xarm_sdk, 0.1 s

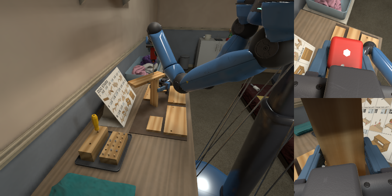R 538 -254 159, 46 89 0, 89 -46 0, 72. L 559 -265 441, 24 -74 -62, -95 -32 1, 46. Base. Camera 254 707 681, 29 -80 -52, -94 -34 0
right.set_servo_cartesian([538.3, -253.7, 158.8, 92.7, -89.9, 149.6])
right.set_gripper_position(648)
left.set_servo_cartesian([559.0, -264.8, 441.5, 179.0, -51.6, -70.5])
left.set_gripper_position(416)
base.move(0.0, 0.0, 0.0)

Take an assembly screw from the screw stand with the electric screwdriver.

right.set_servo_cartesian([538.4, -254.6, 157.5, 258.8, -89.8, -14.9])
right.set_gripper_position(557)
left.set_servo_cartesian([560.4, -266.0, 425.8, 179.3, -50.5, -72.8])
left.set_gripper_position(326)
base.move(0.0, -0.1, 0.0)
